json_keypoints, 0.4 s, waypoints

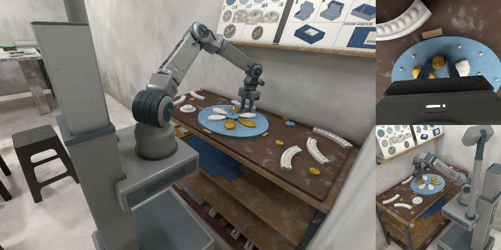R 654 15 46, 0 0 -100, -8 -100 0, 39. Base. Camera -199 -502 458, 55 68 -49, 78 -62 2
{"arm": {"points": [654.3, 14.8, 165.5, 656.8, 44.4, 45.6, 652.1, -14.3, 45.5]}, "base": [0.0, 0.0, 0.000]}

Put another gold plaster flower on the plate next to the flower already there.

{"arm": {"points": [654.2, 14.8, 169.3, 656.8, 44.6, 49.4, 652.1, -14.2, 49.3]}}
